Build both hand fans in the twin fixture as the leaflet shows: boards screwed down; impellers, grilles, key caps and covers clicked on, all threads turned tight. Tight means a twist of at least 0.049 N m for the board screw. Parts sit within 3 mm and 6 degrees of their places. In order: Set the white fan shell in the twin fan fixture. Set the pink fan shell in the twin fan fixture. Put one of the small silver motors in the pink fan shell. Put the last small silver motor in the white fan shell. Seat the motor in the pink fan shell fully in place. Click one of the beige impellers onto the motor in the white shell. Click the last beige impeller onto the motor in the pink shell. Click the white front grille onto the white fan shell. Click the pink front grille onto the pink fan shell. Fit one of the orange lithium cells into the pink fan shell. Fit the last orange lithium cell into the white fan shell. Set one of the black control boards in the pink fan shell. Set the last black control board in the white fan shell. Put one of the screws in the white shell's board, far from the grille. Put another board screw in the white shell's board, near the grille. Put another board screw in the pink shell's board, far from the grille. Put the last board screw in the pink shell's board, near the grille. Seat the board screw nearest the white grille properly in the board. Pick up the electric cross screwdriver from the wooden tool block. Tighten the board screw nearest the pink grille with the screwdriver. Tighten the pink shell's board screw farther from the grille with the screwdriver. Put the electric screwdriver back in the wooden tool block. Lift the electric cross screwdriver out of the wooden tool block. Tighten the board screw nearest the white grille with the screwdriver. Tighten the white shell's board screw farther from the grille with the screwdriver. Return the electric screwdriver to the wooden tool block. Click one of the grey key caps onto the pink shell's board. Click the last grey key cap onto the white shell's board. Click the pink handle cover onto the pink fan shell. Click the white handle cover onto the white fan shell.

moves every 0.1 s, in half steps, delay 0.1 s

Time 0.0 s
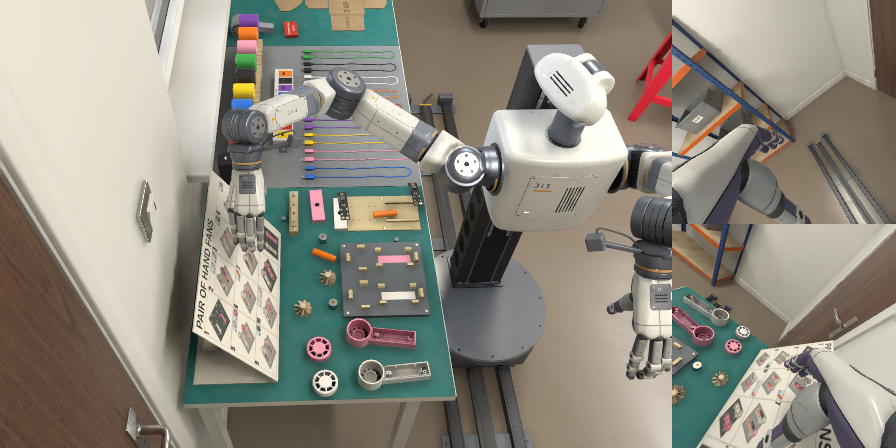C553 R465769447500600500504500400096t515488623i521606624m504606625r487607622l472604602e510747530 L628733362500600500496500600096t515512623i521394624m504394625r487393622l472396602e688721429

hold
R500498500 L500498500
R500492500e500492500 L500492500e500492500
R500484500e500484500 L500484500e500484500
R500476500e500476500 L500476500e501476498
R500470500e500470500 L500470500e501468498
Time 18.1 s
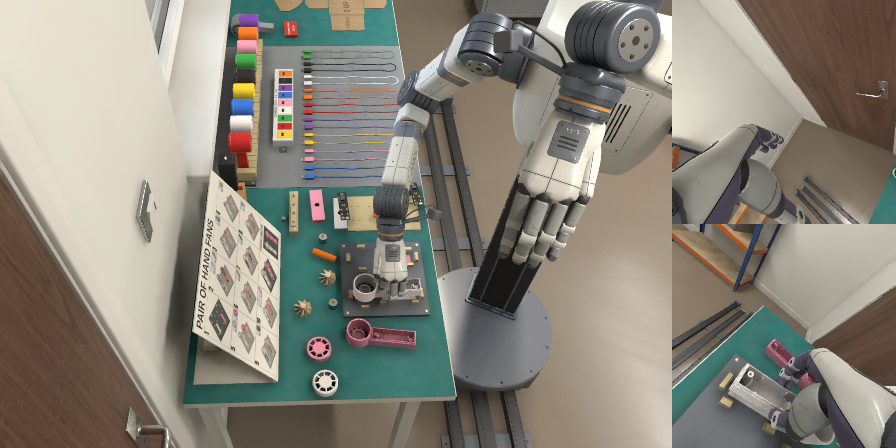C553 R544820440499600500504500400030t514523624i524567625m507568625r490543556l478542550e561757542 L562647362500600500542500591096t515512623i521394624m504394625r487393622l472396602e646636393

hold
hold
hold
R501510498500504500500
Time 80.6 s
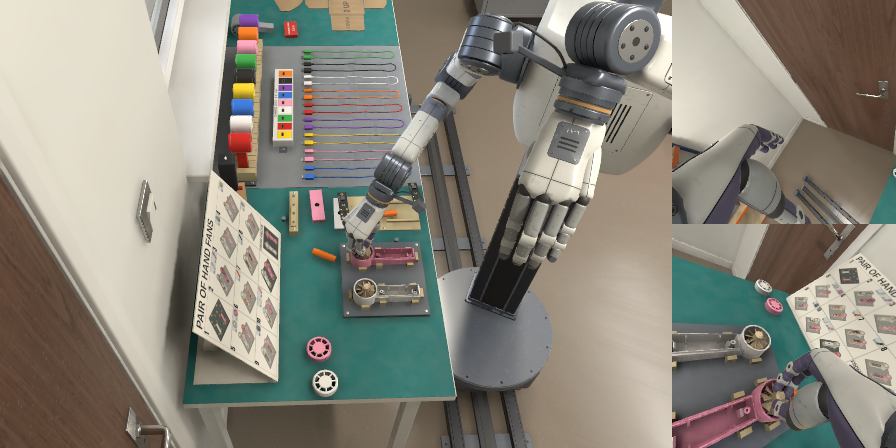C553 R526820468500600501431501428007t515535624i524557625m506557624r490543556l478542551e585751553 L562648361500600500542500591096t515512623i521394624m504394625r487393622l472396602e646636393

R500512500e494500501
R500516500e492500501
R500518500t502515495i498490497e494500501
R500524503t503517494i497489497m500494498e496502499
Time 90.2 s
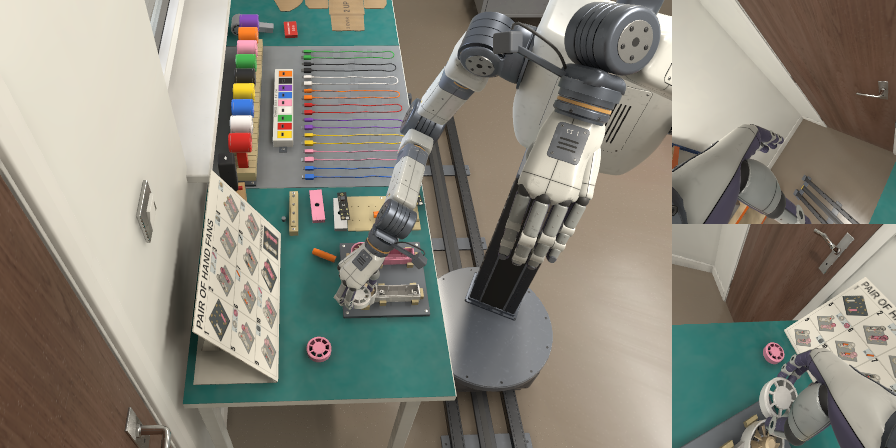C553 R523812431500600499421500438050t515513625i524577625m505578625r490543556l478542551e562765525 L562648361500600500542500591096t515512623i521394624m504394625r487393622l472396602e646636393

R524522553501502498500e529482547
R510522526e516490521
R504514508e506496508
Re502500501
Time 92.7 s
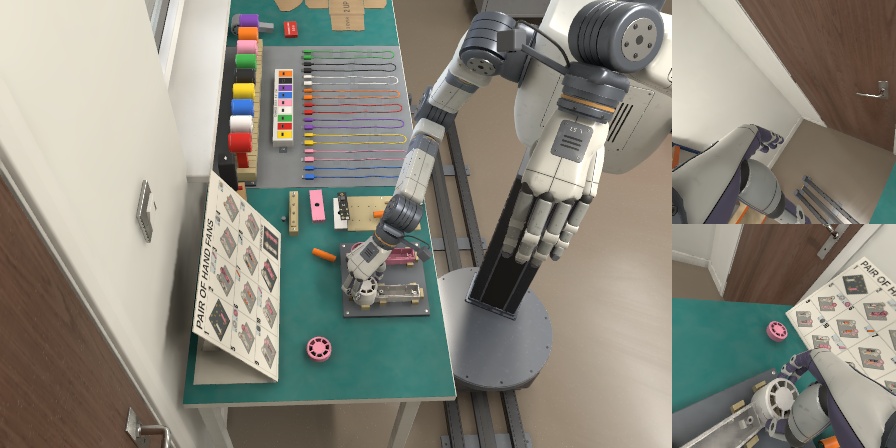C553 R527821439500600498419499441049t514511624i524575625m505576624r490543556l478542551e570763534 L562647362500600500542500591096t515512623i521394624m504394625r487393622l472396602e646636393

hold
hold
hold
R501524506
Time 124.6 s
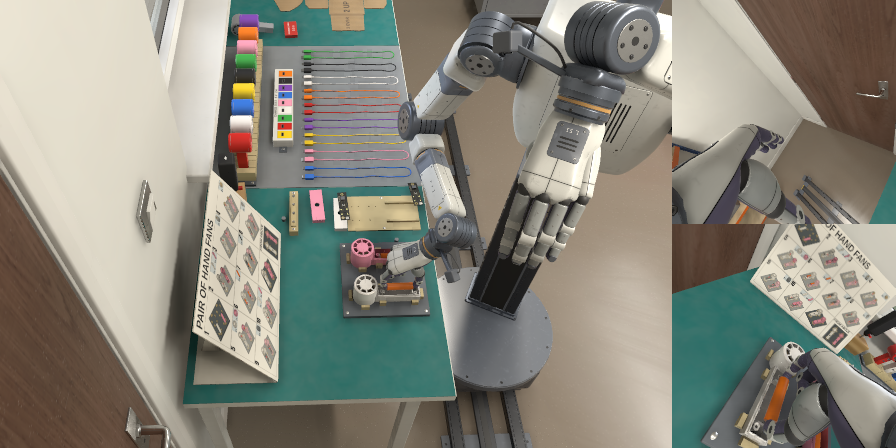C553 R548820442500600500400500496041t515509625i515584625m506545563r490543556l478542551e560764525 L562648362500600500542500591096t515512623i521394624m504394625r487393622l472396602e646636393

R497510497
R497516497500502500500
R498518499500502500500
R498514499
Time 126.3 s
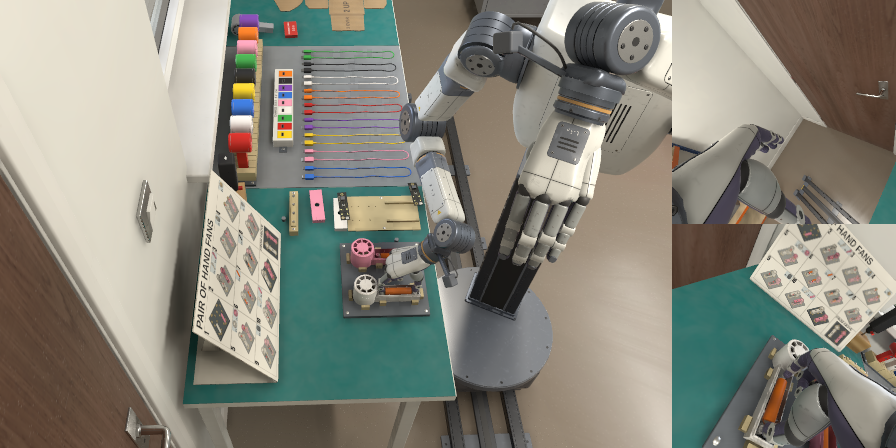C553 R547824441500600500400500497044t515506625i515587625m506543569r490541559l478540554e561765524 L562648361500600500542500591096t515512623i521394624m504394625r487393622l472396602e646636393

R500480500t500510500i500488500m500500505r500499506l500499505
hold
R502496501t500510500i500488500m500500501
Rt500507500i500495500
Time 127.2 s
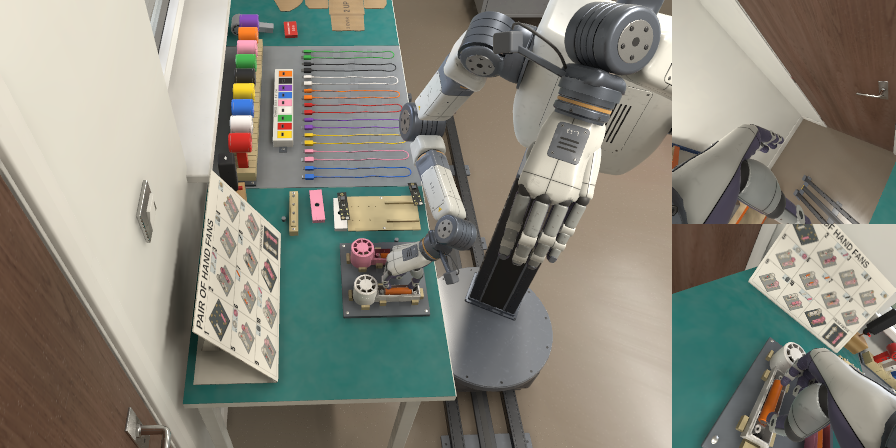C553 R548821441500600500400500497024t515519624i515572625m506543574r490540566l478539559e561765525 L562648361500600500542500591096t515512623i521394624m504394625r487393622l472396602e646636393

Rm500500501r500500501
Rr500500501
hold
R498504499
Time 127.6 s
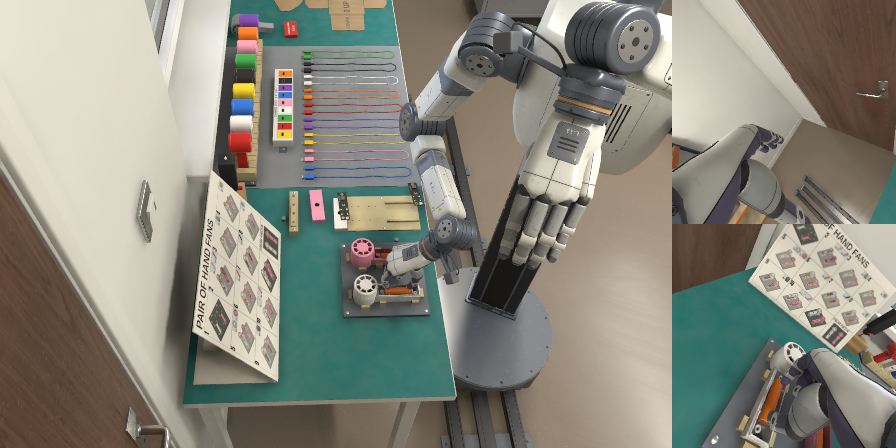C553 R548821441500600500400500497023t515520625i515573625m506543574r490540566l479539559e561765525 L562648361500600500542500591096t515512623i521394624m504394625r487393622l472396602e646636393

R498514499
R500522500
R500524500
R502526501
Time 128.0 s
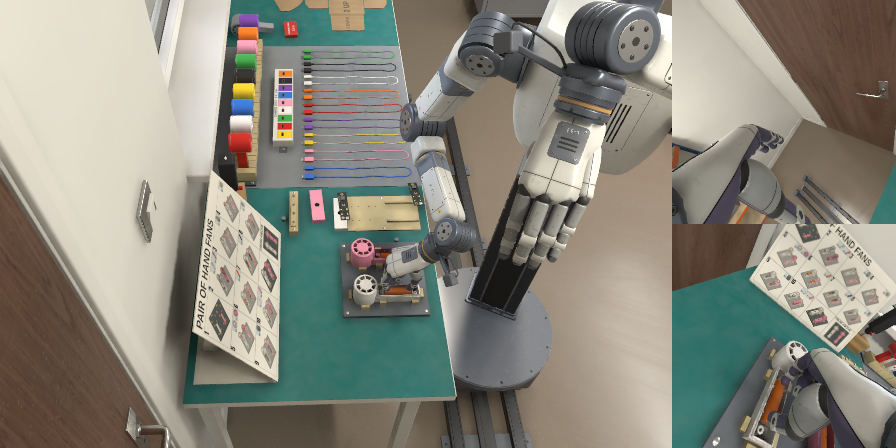C553 R547823441499600499400499497024t514520625i515574625m506543575r490540566l479539559e561765524 L562647362500600500542500591096t515512623i521394624m504394625r487393622l472396602e646636393

R502530501
R500528503
R500522503i499500501
Re496500499
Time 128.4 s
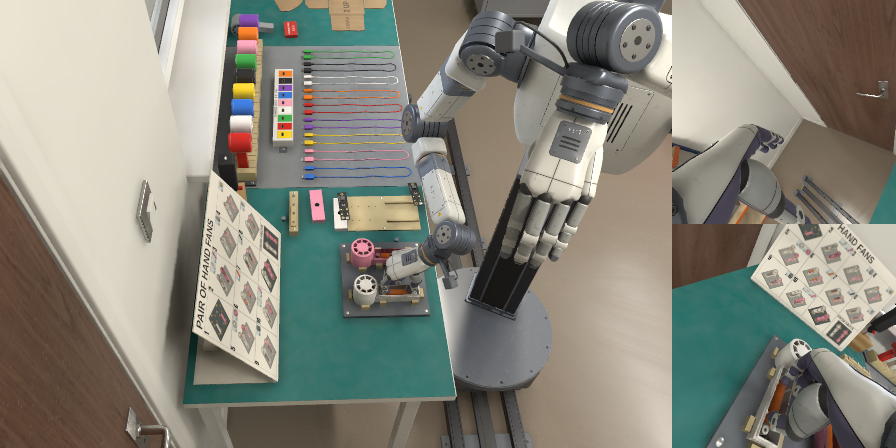C553 R547825441499600499400499497024t514520624i515574625m506543575r490540566l479539559e562765524 L562647362500600500542500591096t515512623i521394624m504394625r487393622l472396602e646636393

Rt502500500
hold
Rt503499500
R501526506
R501530506i500501500
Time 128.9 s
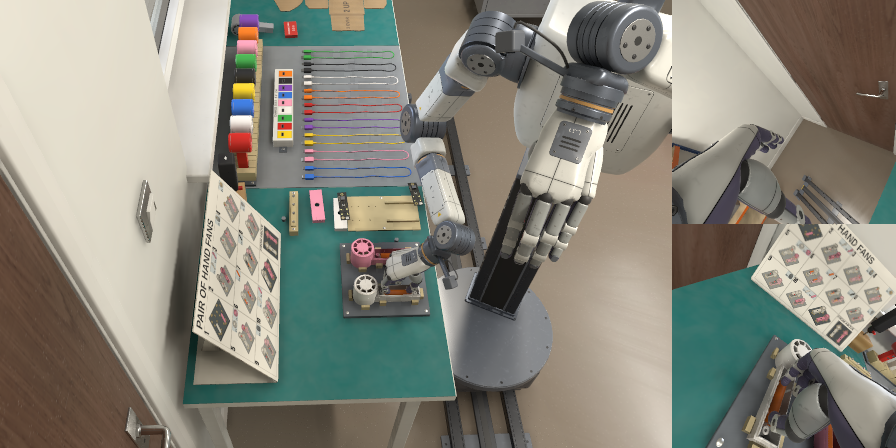C553 R547825440499600499400499497024t513520624i515573626m506543574r490540566l479539559e561765524 L562647362500600500542500591096t515512623i521394624m504394625r487393622l472396602e646636393

Rt504500501
R501530506
hold
Rt505500502
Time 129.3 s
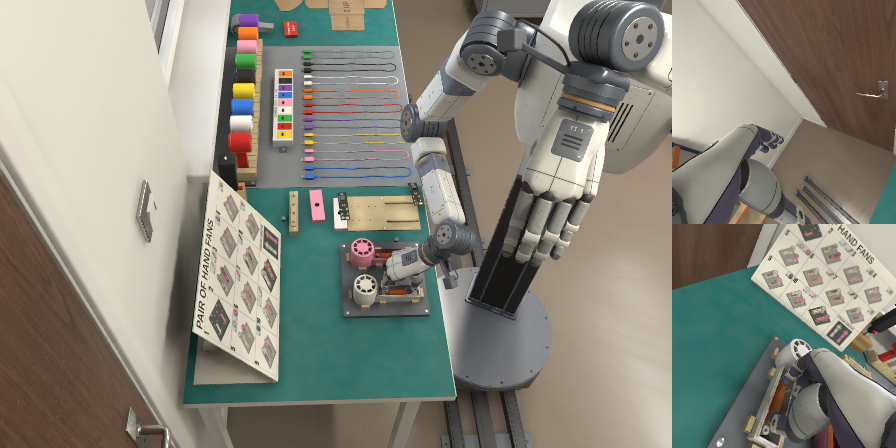C553 R548825440499600498400499497024t513520624i515574625m506543575r490540566l479539559e561765524 L563647362500600500542500591096t515512623i521394624m504394625r487393622l472396602e646636393

Ri501501500
R501522506
R501506506t506500501
R499482504t505499501
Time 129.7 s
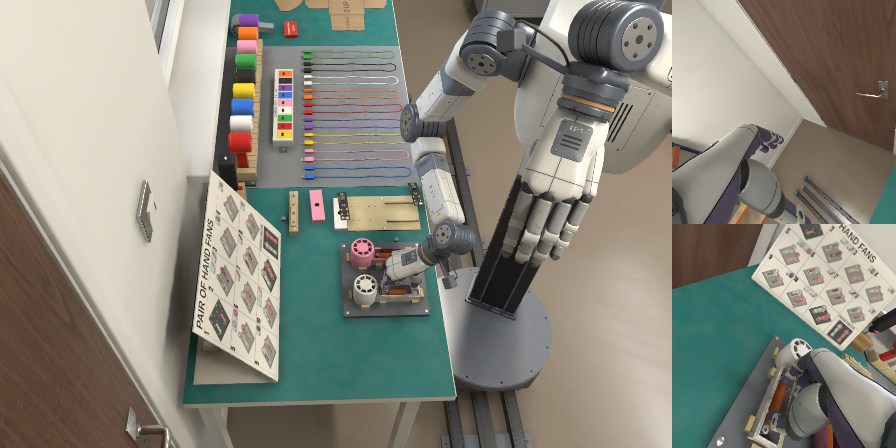C553 R548825441500600499400500497023t514521624i515575625m506543575r490540566l479539559e561765524 L562647362500600500542500591096t515512623i521394624m504394625r487393622l472396602e646636393

R499450502i500499500
R499432502t499499500e489496504
R502442501t497500499e489496501
R502464501t496500499
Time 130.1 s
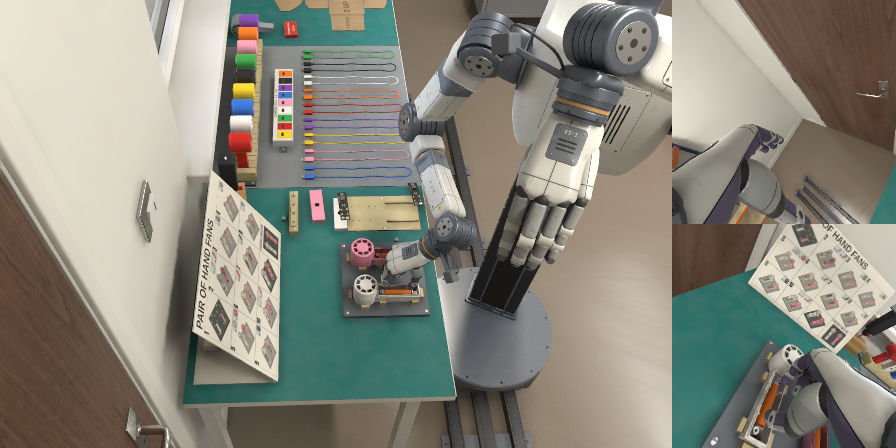C553 R547817441500600500400500497024t519520625i516574625m506543575r490540566l479539559e560765525 L561648361500600500542500591096t515512623i521394624m504394625r487393622l472396602e646636393

hold
hold
hold
hold
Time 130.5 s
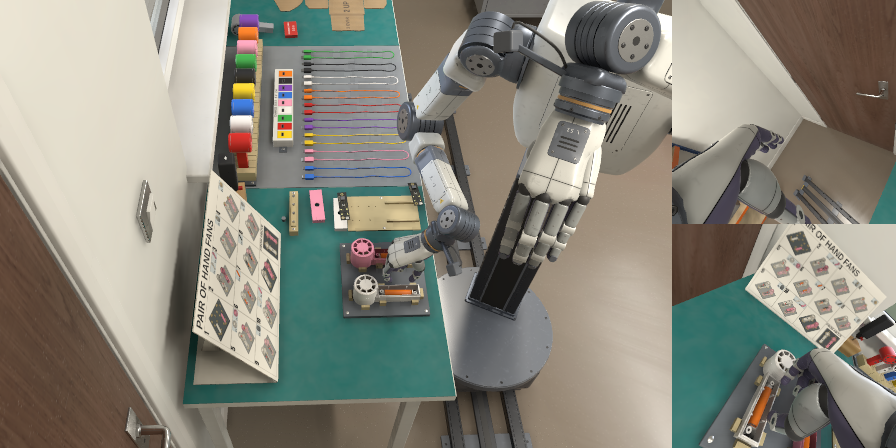C553 R548813441500600500400500497024t515520624i516574625m506543575r490540566l479539559e560764525 L561647361500600500542500591096t515512623i521394624m504394625r487393622l472396602e646636393

R493500518t500505500i499496500
R485500537
R471500564500498500500t500505500i500496500
R463500583t500504500i500495500
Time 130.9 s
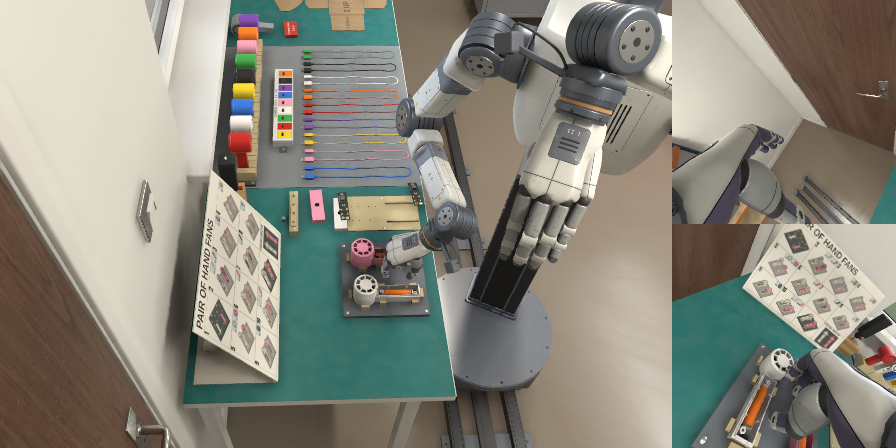C553 R546813444499600500400499497019t515523624i515571625m506543575r490540566l479539559e559763528 L562648361500600500542500591096t515512623i521394624m504394625r487393622l472396602e646636393

R457502597499498502500t500504500i500495500e461434592
R459502601499498502500i500495500e457422591
R458500602500496503500t500510498i501490498m500500499r500500499l500500499
R456500601t500501500i500499500m500501500r500500499l500501500
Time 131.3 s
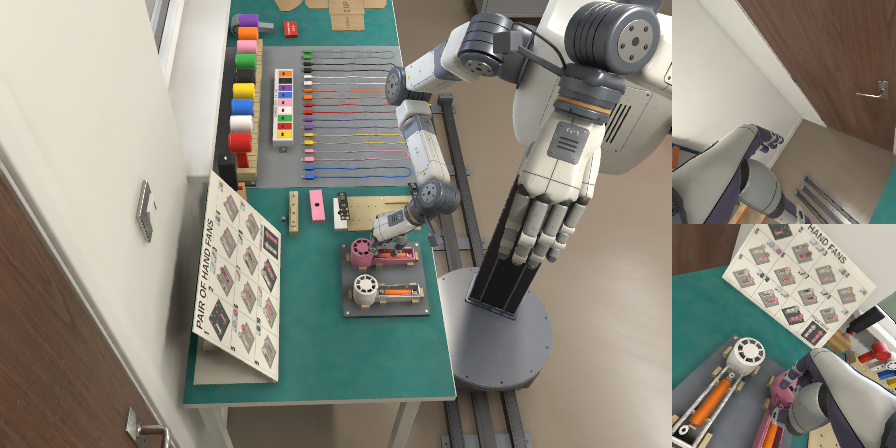C553 R538813462499600499400499496012t515528624i515566625m506543574r490540566l479539559e551751546 L561648362500600500542500591096t515512623i521394624m504394625r487393622l472396602e646636393

R458500600502498501500t501510497i501490497m500500498r500500498l500500499
R458500600500498500500t500496501i499504501m500500501r500500501l500500501e465398562
R456500601500496500500r500500501e467394553
R456502598m500500501e473400543
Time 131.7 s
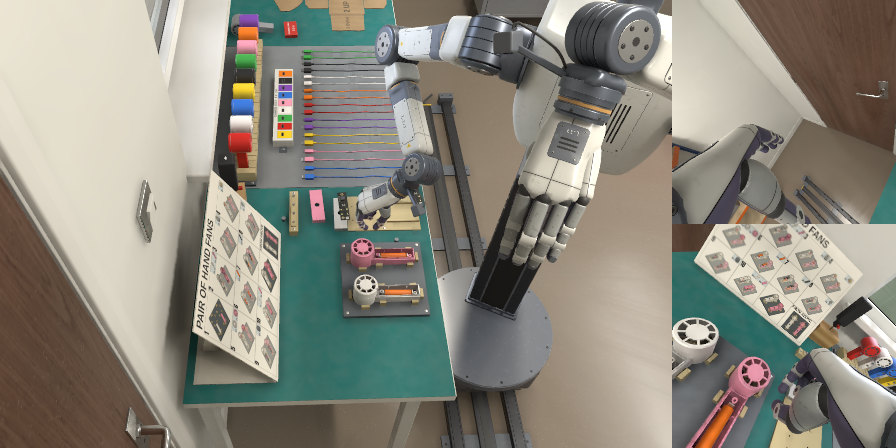C553 R530813482498600499400498494002t516535623i516559624m506543573r490540565l479539559e545732560 L562648361500600500542500591096t515512623i521394624m504394625r487393622l472396602e646636393

R469502573500498503500e486430527
R481500546
R488500531
R490502525500500500500e556498530
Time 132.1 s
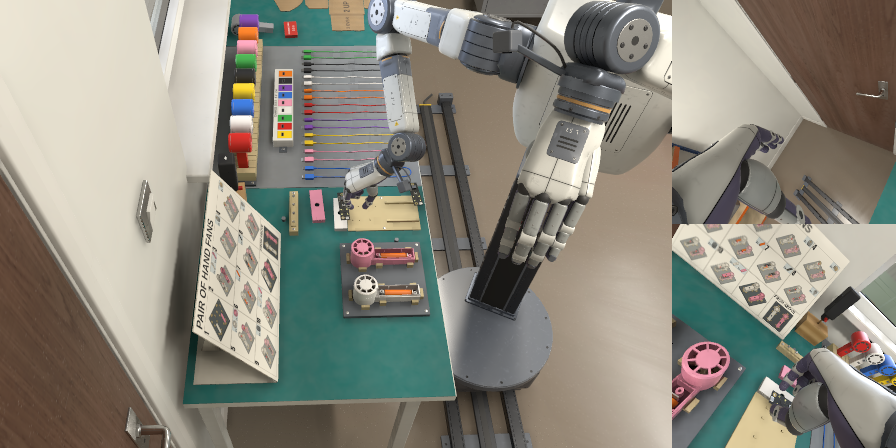C553 R523813498498600499400498492010t515529625i515565625m506544575r490540566l479539560e541716567 L561647362500600500542500591096t515512623i521394624m504394625r487393622l472396602e646636393

R487502528e634528547
R486500533e668540544
R485502544500498503500e658534525
R475510562e640526509
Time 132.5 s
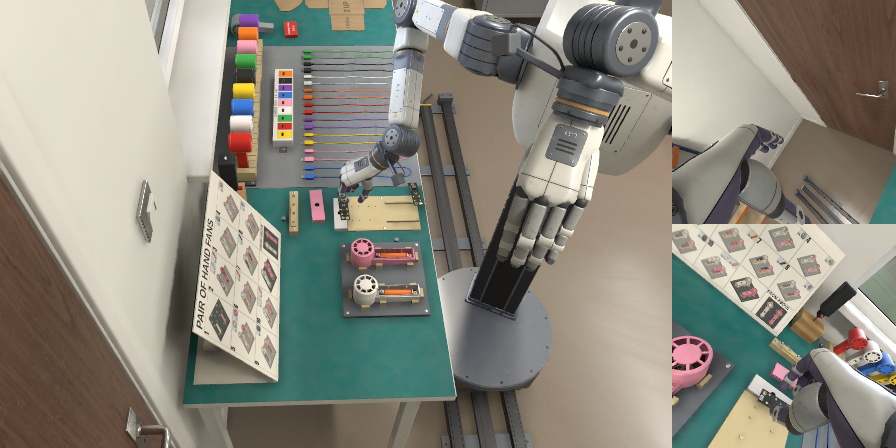C553 R520813503498600499400498492011t515529625i515565625m506544575r490540566l479539560e560719574 L561648361500600500542500591096t515512623i521394624m504394625r487393622l472396602e646636393

R469520573e611518500
R472522563e567510498
R483518540499498502500e528504497
R492512519
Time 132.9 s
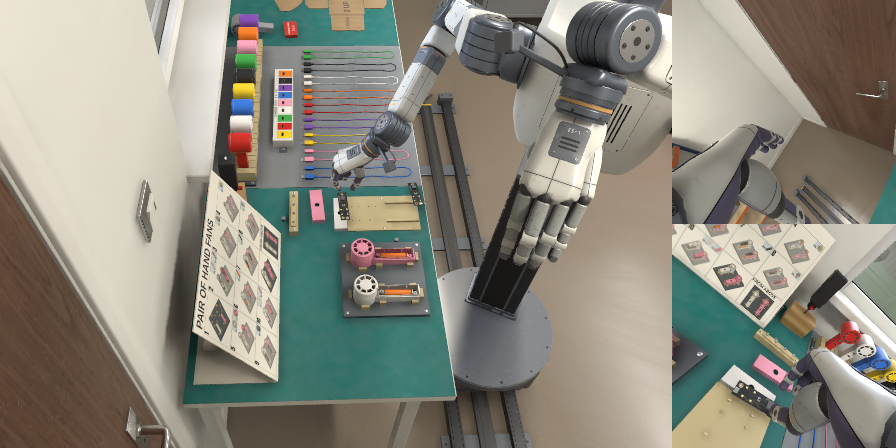C553 R515816516497600499400497490011t515529625i515565625m506544575r490540566l479539560e582722575 L562647361500600500542500591096t515512623i521394624m504394625r487393622l472396602e646636393

R498504506
hold
hold
hold
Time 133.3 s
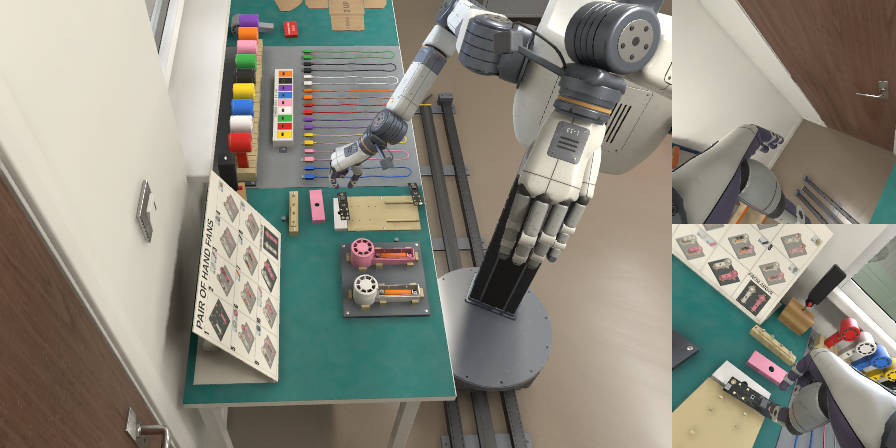C553 R514817518497600499401497490011t515529625i515565625m506544575r490540566l479539560e583722575 L562648362500600500542500591096t515512623i521394624m504394625r487393622l472396602e646636393

hold
R500518500503500500500
R500534500
R501548498502502501500
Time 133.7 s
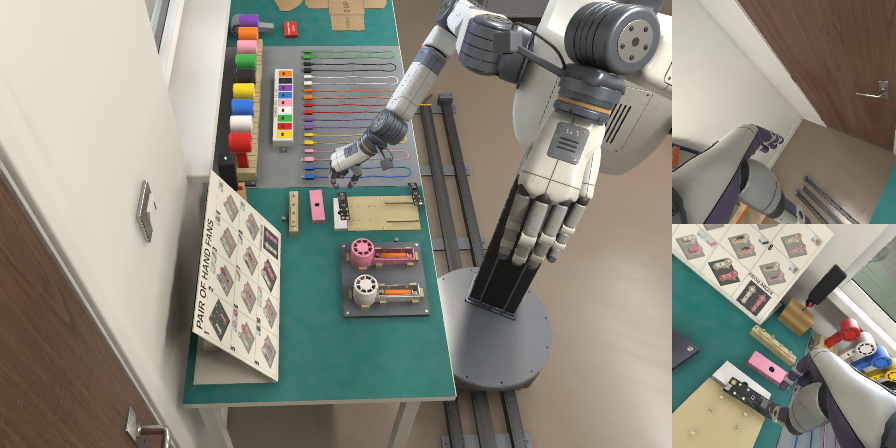C553 R514818518497600499401497490011t515529625i515565625m506544575r490540566l479539560e583723574 L562648361500600500542500591096t515512623i521394624m504394625r487393622l472396602e646636393

R498552499
R500544497502500501500
R500532500
R500516500
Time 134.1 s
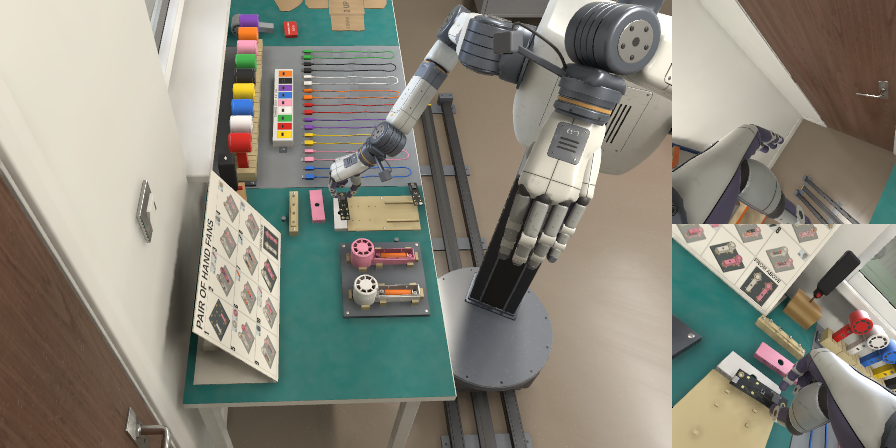C553 R514828518496600500401496490011t515529625i515565625m506544575r490540566l479539560e585731570 L562648361500600500542500591096t515512623i521394624m504394625r487393622l472396602e646636393

hold
hold
Rt500506500i501495500
hold
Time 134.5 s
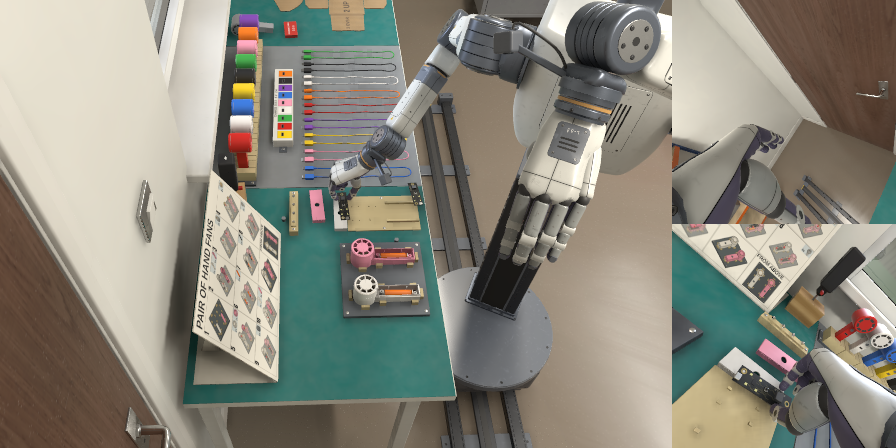C553 R514830518496600501401496490010t515529625i515565625m506544575r490540566l479539560e585733569 L562648361500600500542500591096t515512623i521394624m504394625r487393622l472396602e646636393

Rt500506500
Rt500505500i500494500
Rt500506500i500496500
Rt500506500i500499500
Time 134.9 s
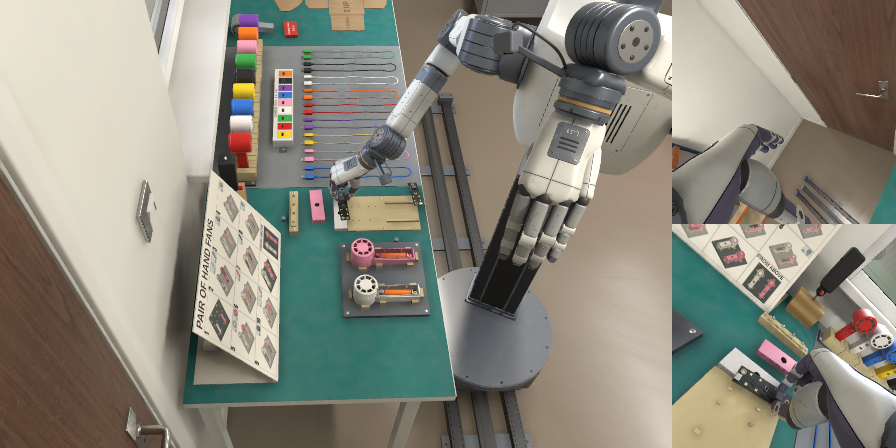C553 R514830518496600500401496490003t515535625i515561626m506543574r490540566l479539560e585733569 L562648361500600500542500591096t515512623i521394624m504394625r487393622l472396602e646636393

Rt500507499i500500499
Rt500505498i501492498m500500499r500500499l500500499
Rt501508497i502486496m500500497r500500497l500500498
Ri502485496l501500497
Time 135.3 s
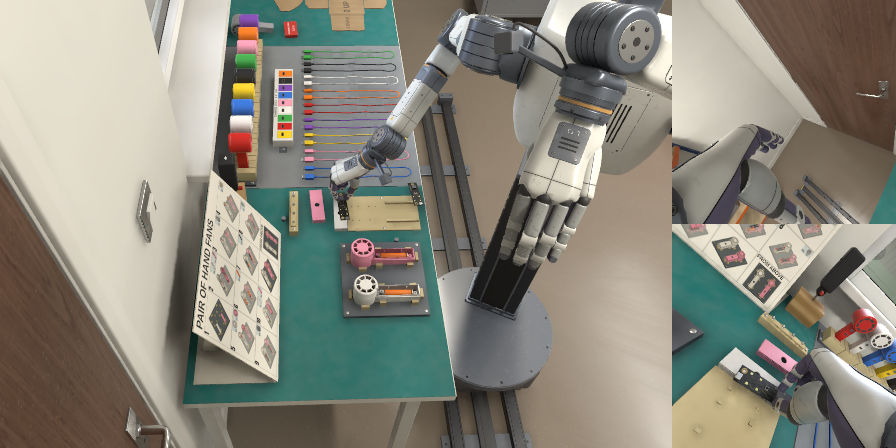C553 R514830518496600500401496490000t515537625i515561626m506543574r490540566l478539559e585732569 L562648361500600500542500591096t515512623i521394624m504394625r487393622l472396602e646636393

Rt501509497i502487496m500500497r500500497l501501497
Rm500500497r500500497
Ri502490497m500500497r500500497l501501498
hold
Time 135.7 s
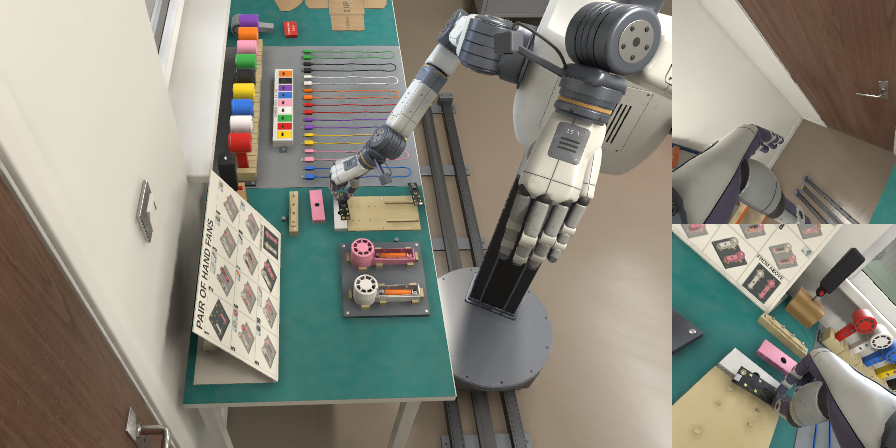C553 R514830518496600500401496490000t515536625i516559626m507544570r490540562l479540556e585732569 L562648361500600500542500591096t515512623i521394624m504394625r487393622l472396602e646636393

Rm500500497r500500497l500500498
hold
R500496500m500500497r500501497l500500498
R500484500e491484511
R499468502500496500500m500500497r500501498l500501498
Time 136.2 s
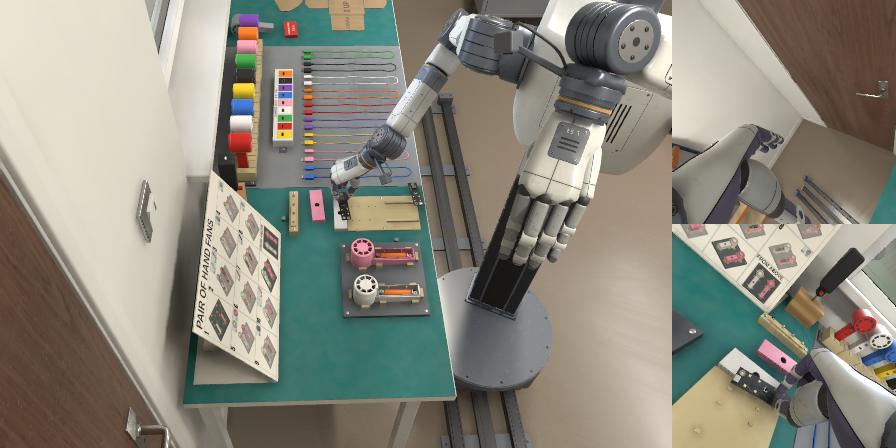C553 R514829518496600500401496490000t515536625i516559626m507544566r490540558l479540553e585732569 L562648361500600500542500591096t515512623i521394624m504394625r487393622l472396602e646636393

R499458502500492500500
R500450500500482500500
R503444497500474497500m500501498r499501499l500501499e519464518
R503438497501466498500e563486502
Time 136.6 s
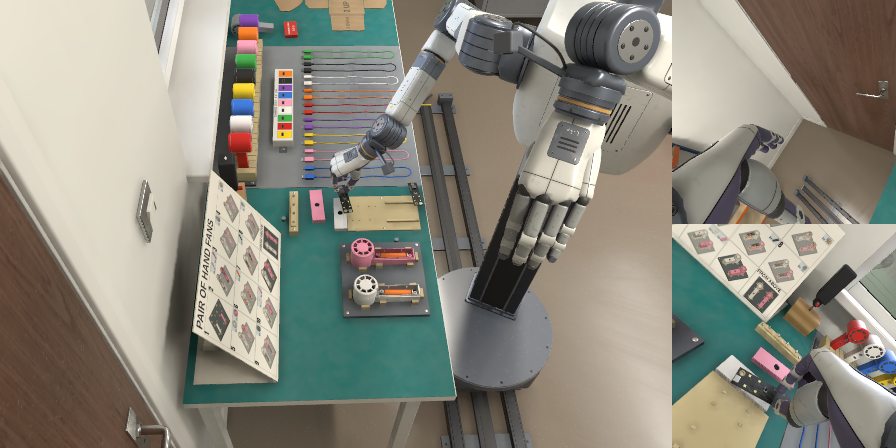C553 R514820518496600500402496482000t515536625i516559626m507544564r490541557l478541552e582725574 L562648361500600500542500591096t515512623i521394624m504394625r487393622l472396602e646636393

R509438486500460500500e581504489
R520442462500448500500t502510497r500502499e560504490
R535456435500440500500e526502493
R544478415500438500500e489500501
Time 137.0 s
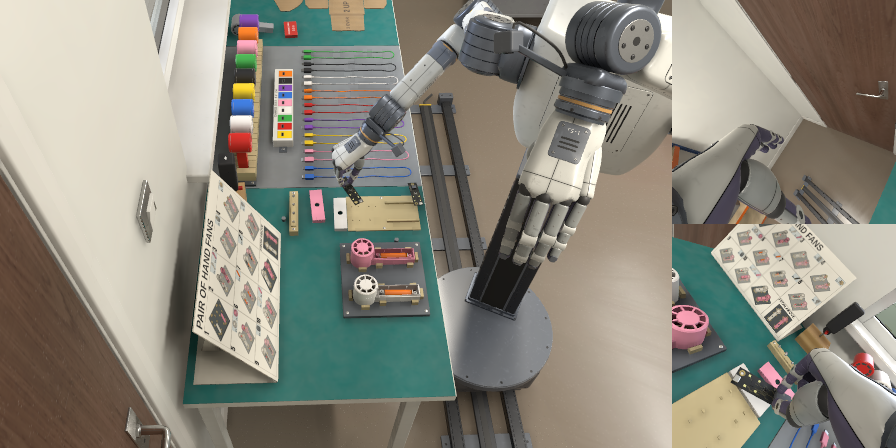C553 R517809513497600499412497454000t515536625i516559626m507545562r490543556l478542551e594723573 L562647361500600500542500591096t515512623i521394624m504394625r487393622l472396602e646636393

R551494405500440500500e454496509
R554502402500440500500e429496512
R556502403501442498500
R554500402500442497500
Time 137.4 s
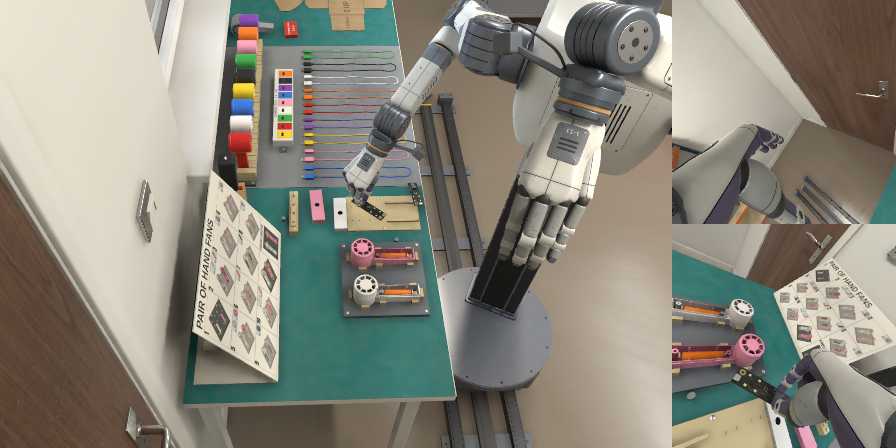C553 R527807495497600499438497422000t516536625i516559626m507545562r490543555l478542551e588723574 L561648361500600500542500591096t515512623i521394624m504394625r487393622l472396602e646636393

R554500402498442499500
R554502402498442499500
R547518414498442499500
R532546438498442499500
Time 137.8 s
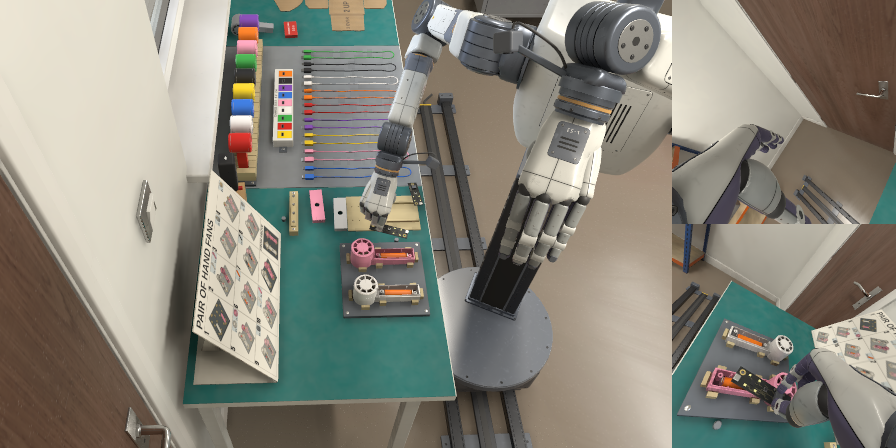C553 R538807475498600498473497404000t516536625i516559626m507545562r490543555l478542551e568725572 L562648362500600500542500591096t515512623i521394624m504394625r487393622l472396602e646636393

R515564469500450500500
R503562490500468500500
R500544500500484500500
R500520503498494499500
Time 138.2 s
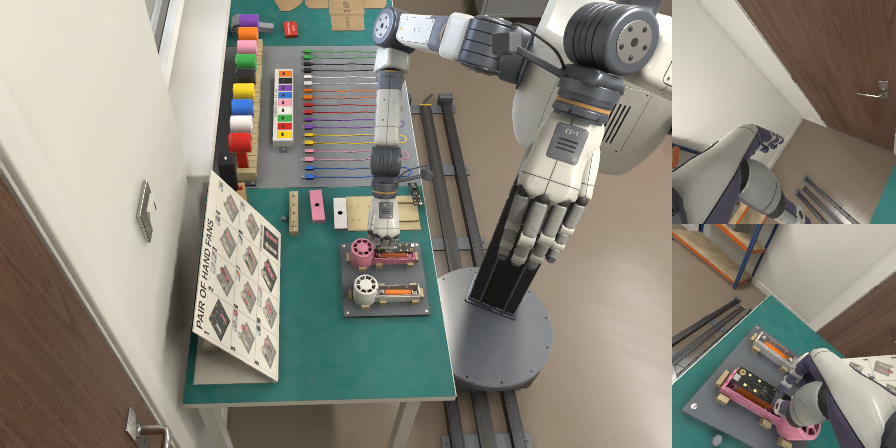C553 R541819469499600497502497400000t516536625i516559626m507545562r490543555l478542551e544726564 L561648361500600500542500591096t515512623i521394624m504394625r487393622l472396602e646636393

hold
hold
hold
R498506499500502497500
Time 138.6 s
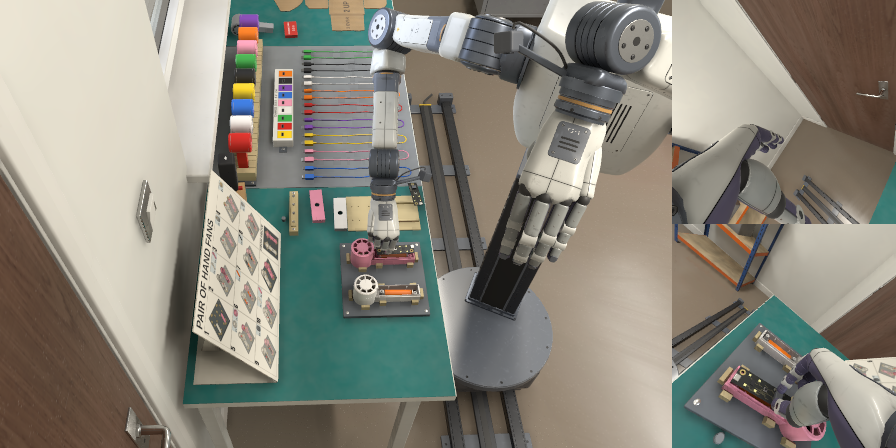C553 R541820469499600497504497400000t516536625i516559626m507545562r490543555l478542551e541726562 L562648361500600500542500591096t515512623i521394624m504394625r487393622l472396602e646636393

R497508500499504494500
R497512500498504493500
R496510499498502493500
R497508500
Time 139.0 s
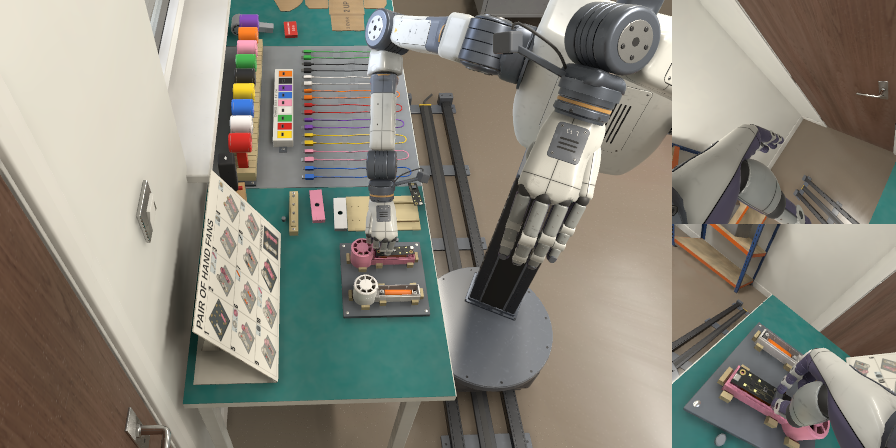C553 R541822469503600496502496400000t516536625i516559626m507545562r490543555l478542551e540726561 L562648361500600500542500591096t515512623i521394624m504394625r487393622l472396602e646636393

hold
hold
hold
hold
hold
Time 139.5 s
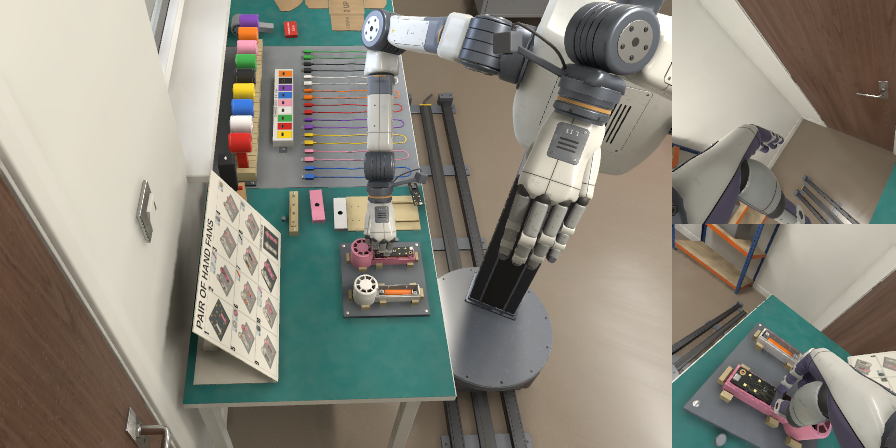C553 R541822469504600496502495400000t516536625i516559626m507545562r490543555l478542551e537725560 L562648361500600500542500591096t515512623i521394624m504394625r487393622l472396602e646636393

R500506497
R500510497
R500510497
hold
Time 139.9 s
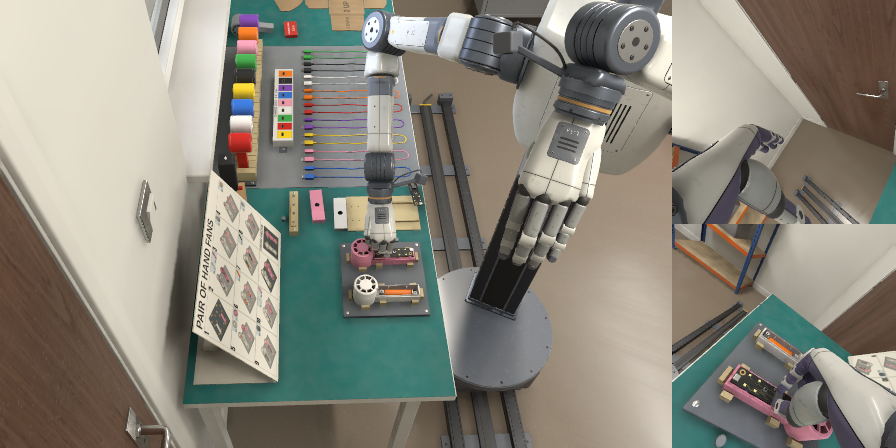C553 R541823469504600496502495400000t516536625i516559626m507545562r490543555l478542551e537726560 L562648361500600500542500591096t515512623i521394624m504394625r487393622l472396602e646636393

hold
R500504500
hold
R500502500
R500496500
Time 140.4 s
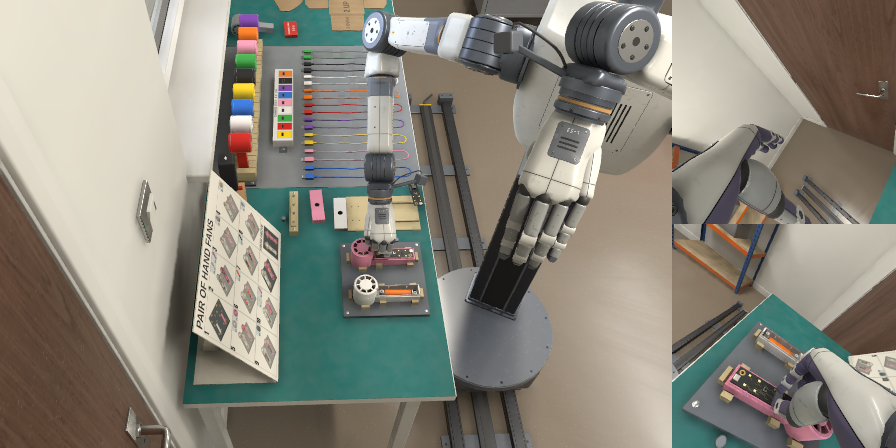C553 R541823469504600496502496400000t516537625i516559626m507545562r490543555l478542551e538726559 L562648361500600500542500591096t515512623i521394624m504394625r487393622l472396602e646636393

R500494500
hold
hold
hold
R502504501
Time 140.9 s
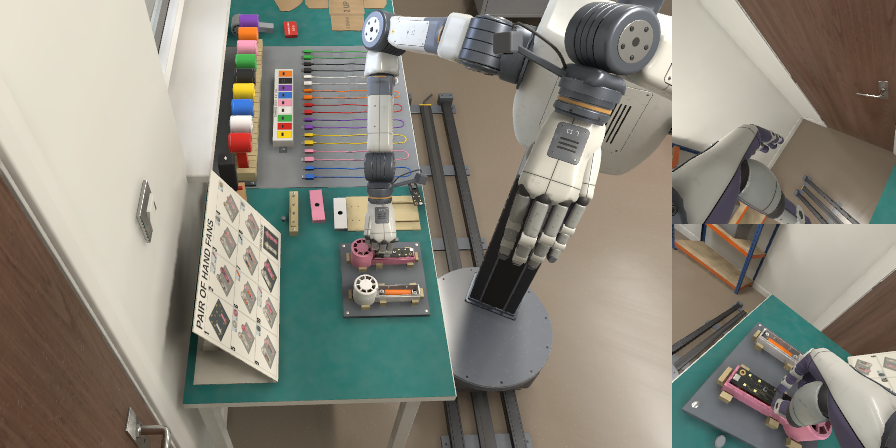C553 R541822469504600496502495400000t516536625i516559626m507545562r490543555l478542551e537726560 L562648361500600500542500591096t515512623i521394624m504394625r487393622l472396602e646636393

R500508503
hold
hold
hold
R498502499t501505499i501495499
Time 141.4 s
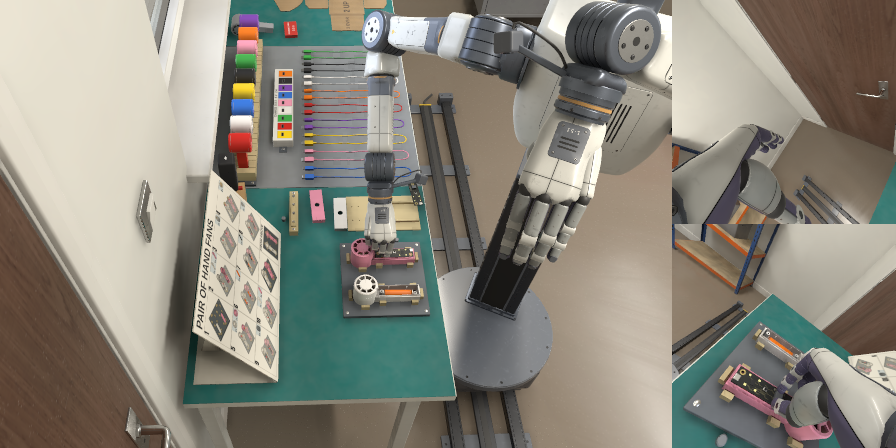C553 R541823469504600496502495400000t516537625i516559626m507545562r490543555l478542551e537726560 L562648361500600500542500591096t515512623i521394624m504394625r487393622l472396602e646636393

R500500500t501500500i500499500
Rt500498500i500502500
R500498500t500496500i500504500
R498488499t499494499i499506499m500500502r500499502l500499501
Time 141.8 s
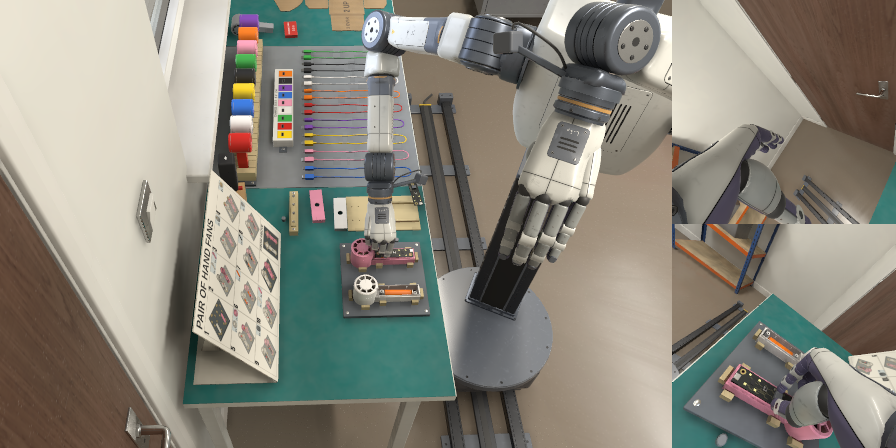C553 R541823469504600496502496400002t516535625i516560627m507545562r490543555l478542551e537726560 L562648361500600500542500591096t515512623i521394624m504394625r487393622l472396602e646636393

R500474500i499504499m500499507r500496504l500500503
R500460500i499501499m500499505r500499505l500499504
R500452500t500499500m500499507r500499503l501498506
R500456500m500500505r500500506
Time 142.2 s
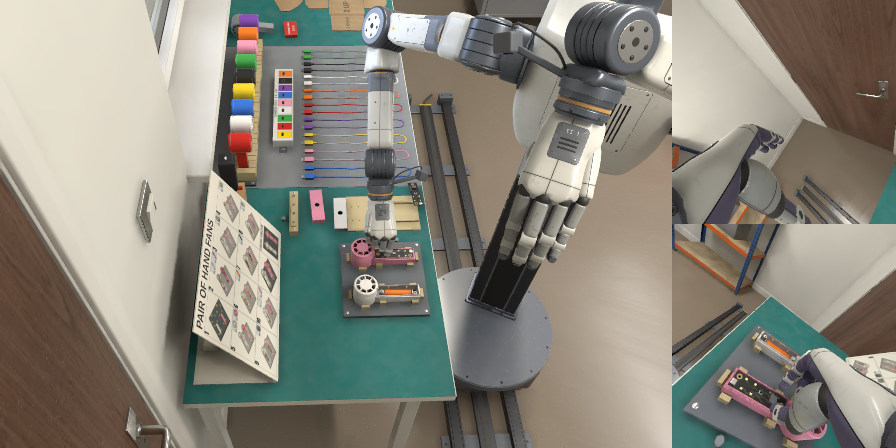C553 R541819469504600496502496400010t515530624i516565625m507544567r490541559l478541553e537723561 L562648361500600500542500591096t515512623i521394624m504394625r487393622l472396602e646636393

R500468500t500501500i500499500m499500505l500499502
R500482500r500499505l500500502
Rm500500502r500500502
R500500500
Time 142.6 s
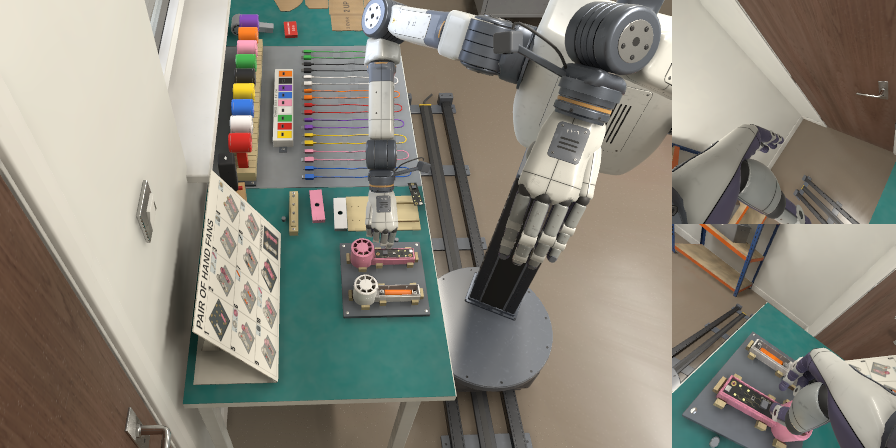C553 R541812469504600495502495400009t515530624i515564625m506543573r490540565l478539558e537719563 L562648361500600500542500591096t515512623i521394624m504394625r487393622l472396602e646636393

Rm500500501l501500501
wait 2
Re482490493
Re467480486
Re461476484
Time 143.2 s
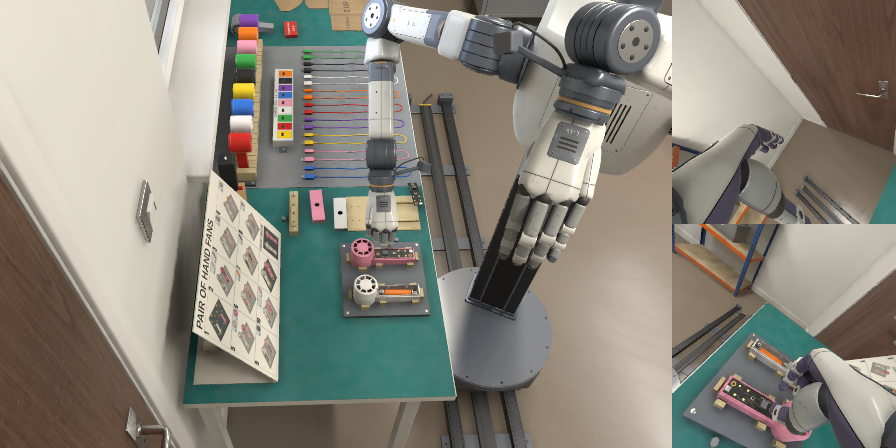C553 R541812469504600496502495400008t515530624i516564625m506543574r490540566l479539559e536719563 L562648361500600500542500591096t515512623i521394624m504394625r487393622l472396602e646636393

Re467480483
Re471484484
Re471482484
Re473484483
